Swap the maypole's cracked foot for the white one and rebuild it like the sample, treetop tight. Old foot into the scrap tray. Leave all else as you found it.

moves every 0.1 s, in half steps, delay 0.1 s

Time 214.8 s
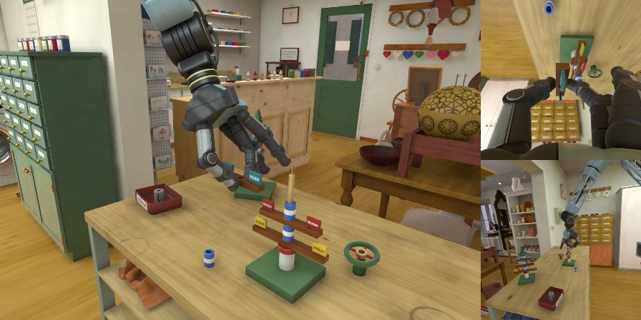C518 R502551393536588468571496571015t500480676i530599675m500518678r470601674e421401368

R566436476i500498500r500496502
R553454480i500497501
R540472485
R524494490498498500500
R511510496
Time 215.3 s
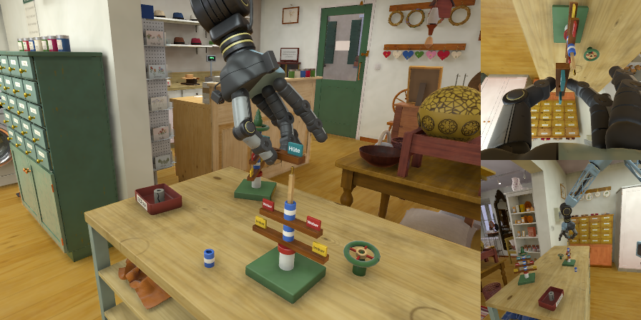C518 R517537387536588468571496571015t500480676i530596676m500518678r470596676e420399361

hold
R500506500
hold
hold
hold
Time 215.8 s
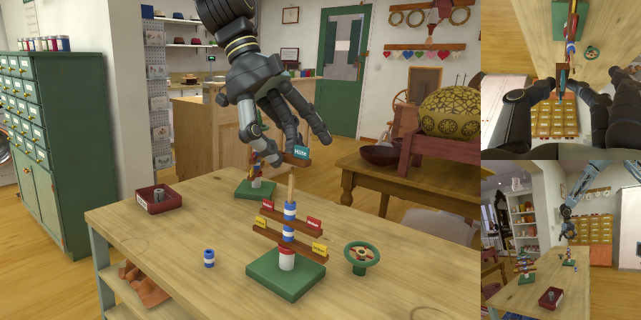C518 R519539386537587468570497571015t500480676i530595676m500518678r470596676e422400362

R508502510
R519506520
R526512525500498500500
R524516523
R514520513
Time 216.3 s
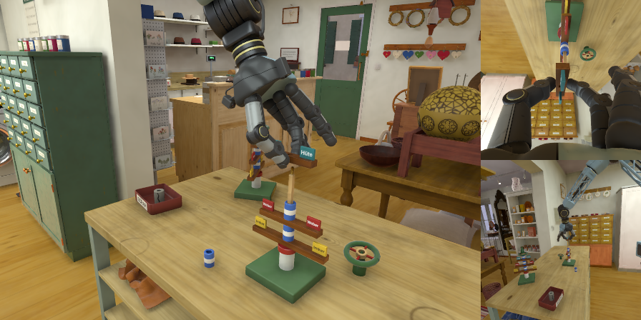C518 R522541390537587468570497572015t500480676i530595676m500518678r470596676e425403363

R505522507e516514501
R500526502
R500524500
R500524500
R498528500
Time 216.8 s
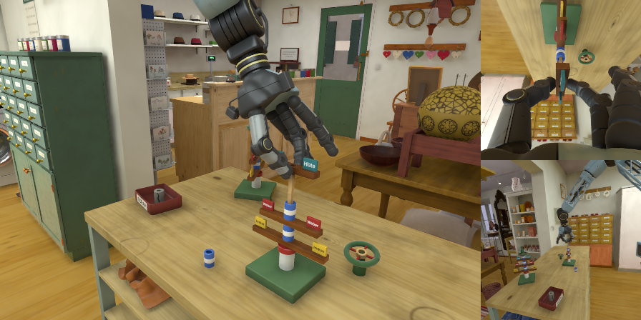C518 R524546391537587468570497572015t500480676i530595676m500518678r470596676e429406365

R498538500
R500548500
R500552500
R500548500e525524509
R500534500
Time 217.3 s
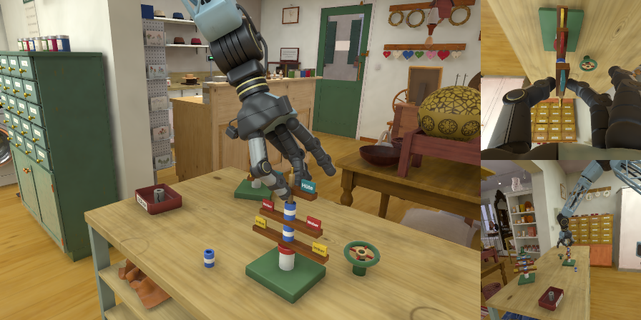C518 R524558391537587468570497572015t500480676i530595676m500518678r470596676e434411368

R500522500
R500510500
hold
hold
Rt500504499m500494498r500499500
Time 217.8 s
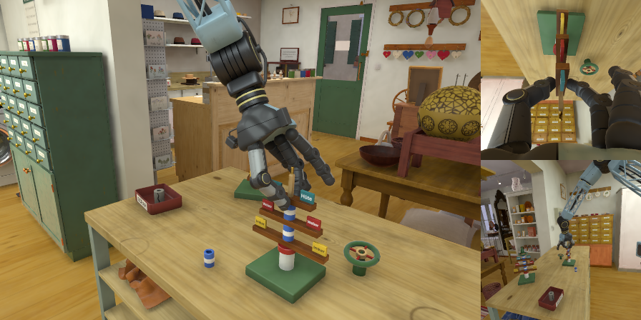C518 R524561391537587468570497572015t500480676i530595676m500518678r470596676e437414369

Rt500499500m500499500r500501500
R498500500m500501500r500501500
Rt500499500
Rt500499500m500501500r500499500
Rt500499500m500501500
Rt500495500i500502499m500505500r500502499
Rt500495500i500515492m500505500r500515491
